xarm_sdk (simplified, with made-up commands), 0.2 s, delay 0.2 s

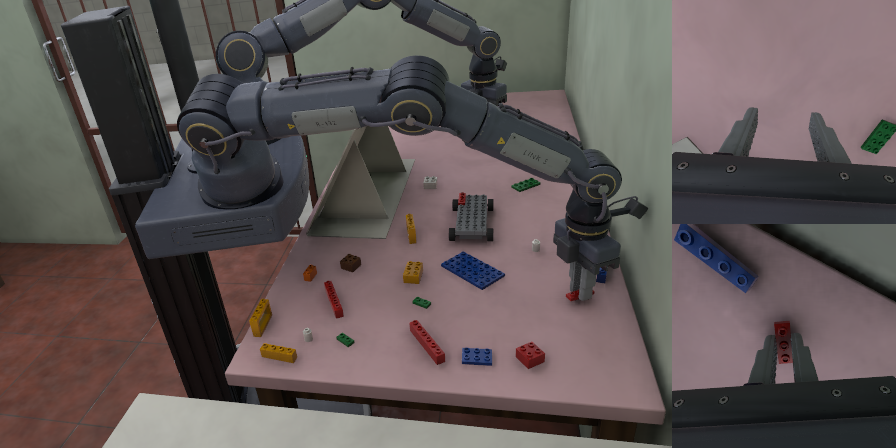R 649 -337 763, 0 0 -100, 24 -97 0, 15. L 642 282 836, 0 0 -100, 63 -78 0, 54. Base. Camera 268 -1120 1417, -3 86 -50, 99 -4 -14
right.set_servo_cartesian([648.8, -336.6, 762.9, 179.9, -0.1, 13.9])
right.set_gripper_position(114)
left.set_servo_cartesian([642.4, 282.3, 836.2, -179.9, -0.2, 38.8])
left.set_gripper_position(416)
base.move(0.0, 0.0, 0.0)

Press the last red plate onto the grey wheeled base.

right.set_servo_cartesian([634.3, -272.0, 805.2, 179.9, -0.1, 25.0])
right.set_gripper_position(0)
left.set_servo_cartesian([642.2, 282.5, 836.4, -179.9, -0.1, 38.8])
base.move(0.1, -0.1, 0.0)
